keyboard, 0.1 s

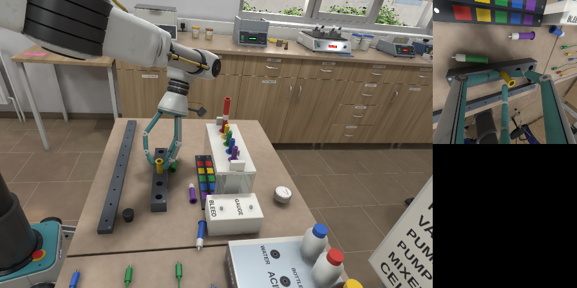R -114 463 573, -16 89 -43, -34 -46 -82, 31, tips 0 -22 199, 20 11 199, -19 11 199. Base. Camera 526, 6 55 83, 100 -10 0

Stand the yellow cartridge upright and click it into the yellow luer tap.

> a1 r7 s1 i5 e3 l3
